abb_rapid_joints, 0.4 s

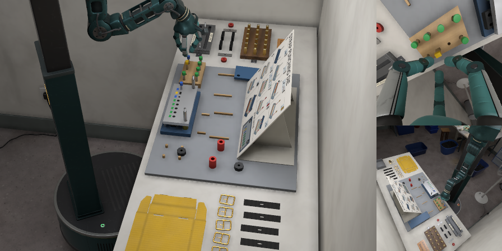R joints 13 -8 125 9 -78 167, 379 -54 126, -1 0 -100, -100 -1 1, 24, tips 0 -20 153, 17 10 153, -18 10 153. Torso joints 841. Base. Camera -193 -1729 1358, 24 70 -68, 94 -34 -2
MoveAbsJ [13.4,-8.2,124.6,9.1,-77.7,166.9], vmax, fine, tool0;
g_MoveTo 23.9;
Set_thumb [0.0,-20.3,152.5];
Set_index [17.4,10.1,152.9];
Set_middle [-17.6,10.1,152.6];
Set_torso [841.2];
Set_base [0.0,0.0,0.0];

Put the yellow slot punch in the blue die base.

MoveAbsJ [13.5,-10.5,117.3,9.5,-67.3,166.0], vmax, fine, tool0;
g_MoveTo 24.0;
Set_index [17.6,10.0,152.8];
Set_middle [-17.7,10.1,152.6];
Set_base [-0.3,0.0,0.0];
